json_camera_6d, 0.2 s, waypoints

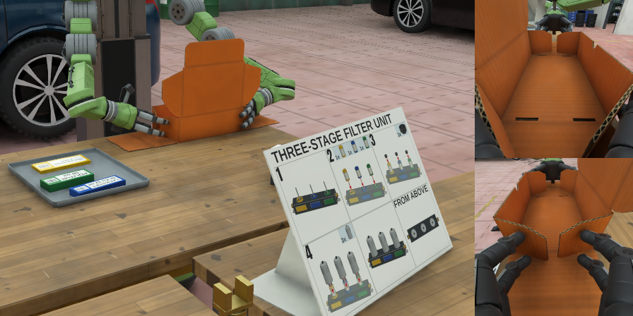R -245 -101 1940, 73 20 65, 59 28 -75, 70, tips 18 -44 147, 18 42 147, -18 41 147, -18 -41 148. L -42 -140 2086, -79 37 -48, -59 -29 75, 126, tips 19 91 136, 18 -90 136, -18 -90 136, -18 91 135. Base. Camera 602, 3 -94 -33
{"right": {"position": [-0.245, -0.101, 1.940], "rotation": [0.332, -0.939, -0.091, 0.593, 0.283, -0.754], "gripper": 0.070, "thumb": [0.018, -0.044, 0.147], "index": [0.018, 0.042, 0.147], "middle": [-0.018, 0.041, 0.147], "ring": [-0.018, -0.041, 0.148]}, "left": {"position": [-0.042, -0.140, 2.086], "rotation": [-0.140, -0.883, -0.447, -0.593, -0.287, 0.752], "gripper": 0.126, "thumb": [0.019, 0.091, 0.136], "index": [0.018, -0.090, 0.136], "middle": [-0.018, -0.090, 0.136], "ring": [-0.018, 0.091, 0.135]}, "base": [0.000, 0.000, 0.000]}

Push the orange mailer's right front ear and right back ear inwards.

{"right": {"position": [-0.234, -0.103, 1.948], "rotation": [0.331, -0.939, -0.092, 0.593, 0.283, -0.753], "gripper": 0.062, "thumb": [0.018, -0.039, 0.146], "index": [0.018, 0.036, 0.146], "middle": [-0.018, 0.037, 0.146], "ring": [-0.018, -0.037, 0.147]}, "left": {"position": [-0.043, -0.140, 2.086], "rotation": [-0.140, -0.884, -0.447, -0.594, -0.286, 0.752], "gripper": 0.126, "thumb": [0.019, 0.090, 0.136], "index": [0.018, -0.090, 0.137], "middle": [-0.018, -0.090, 0.136], "ring": [-0.018, 0.091, 0.135]}, "base": [0.000, 0.000, 0.000]}
